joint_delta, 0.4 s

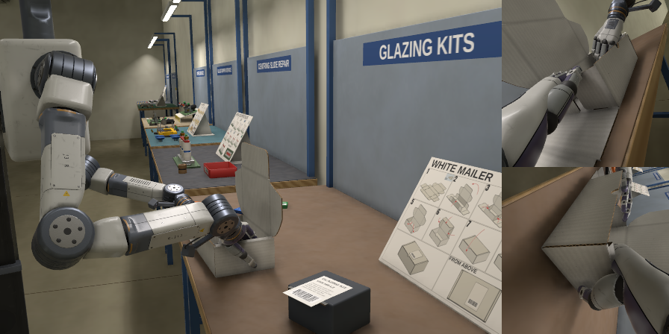R joints -17 32 4 107 65 -50 -95, 444 -299 24, 57 -12 -81, 22 97 1, 5, tips 13 41 123, 20 60 124, 4 62 124, -12 63 121, -27 64 109. L joints 16 24 -47 82 106 -36 -78, 448 -32 7, 6 -59 -81, -32 75 -57, 26, tips 47 -106 74, 26 -142 100, 4 -153 102, -19 -145 97, -40 -123 86. Torso joints 846. Base. Camera -101 -1285 480, 48 86 -18, 87 -49 -3

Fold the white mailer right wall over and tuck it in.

R506493488467521515456495t505518492i501495498m500499500r500499500l500499500 L511496488483490498517503t504503503i501498497m500500500r499509510l500501501 T498
